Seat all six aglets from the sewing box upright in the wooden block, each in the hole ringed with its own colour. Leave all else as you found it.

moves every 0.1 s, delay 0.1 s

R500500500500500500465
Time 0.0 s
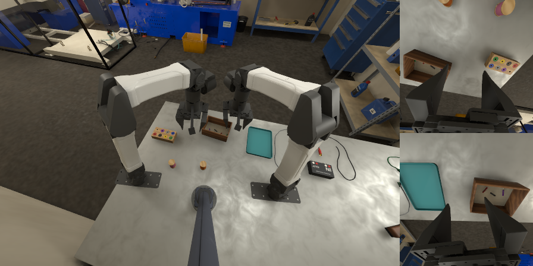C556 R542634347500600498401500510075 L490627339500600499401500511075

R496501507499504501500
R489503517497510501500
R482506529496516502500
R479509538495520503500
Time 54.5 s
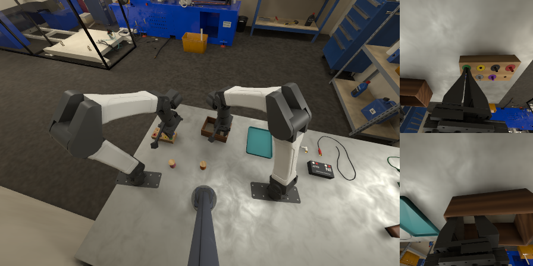C556 R529655346511599498409511540021 L463651344513598514412505547006

R487485527510499509500
R487496528509499509500
R490507525507499506500 L500502503501500500500
R495515515 L499493502503500499500
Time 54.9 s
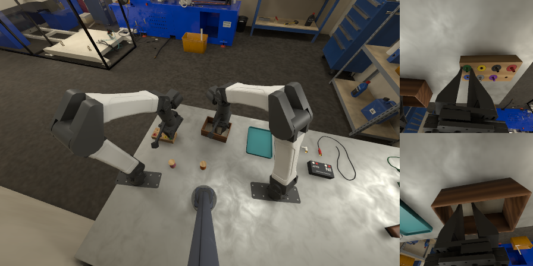C556 R525654354503600507408500539021 L464651344514598514412506547018

R499519506 L500483500506499496500
R502515501499500500500 L508475502507492492500
R503511498498500499510 L517473506506483489500
L527473510505474483500
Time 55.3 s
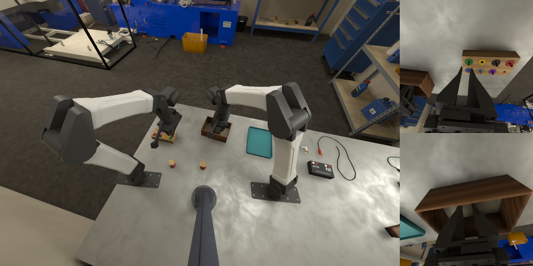C556 R524656356501599510408497539030 L466644345520596522408510538018

L535471513506467477500
L538471513505463473500
R505507498 L536473510502463471500
R504496500499500499500 L532475508498466471500
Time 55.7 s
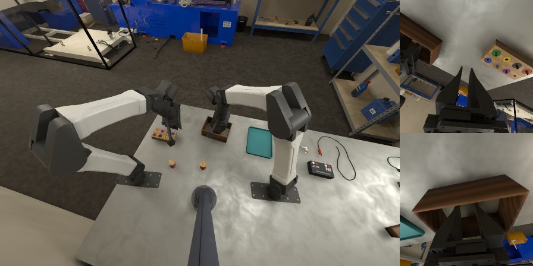C556 R524656356500599510408496539031 L479634350534585540408540494018

R502484501500498500500 L530474508497469471500
R499479499501491501500 L524476508497476475500
R496478497502482503500 L518480505498483481500
R495480498504473505500 L510488502499491488500
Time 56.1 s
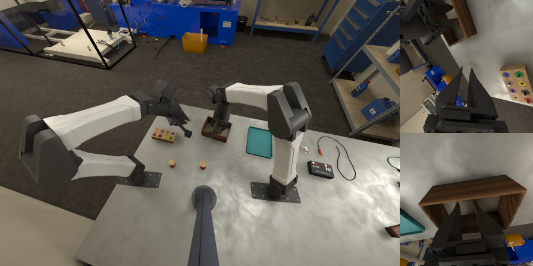C556 R524653355500600509404497529031 L488625353544575550433564463018

R493483499505465506483
R494488497505460506500 L502498499
R497493496504458505500 L502498499500500499500
R498495497505457506500
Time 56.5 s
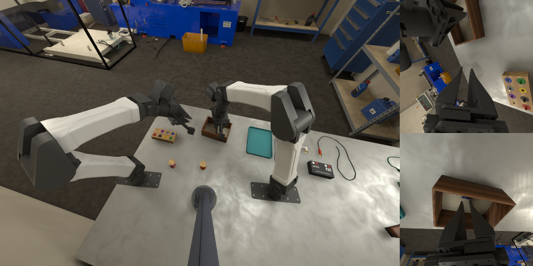C556 R523650353490599509402492480014 L489624354545573551436567461018

R498496498506457506500
R496496501507456506500
R494497503508458506500
R493497504508462506500
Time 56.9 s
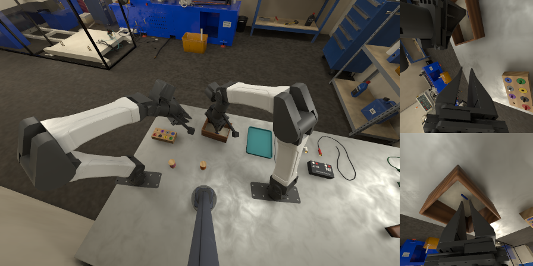C556 R523650354479598507430490429014 L489624354546573551437567461018

R493497504508468505500
R493496504507475505500
R494497503506481504500
R495497502504489503500
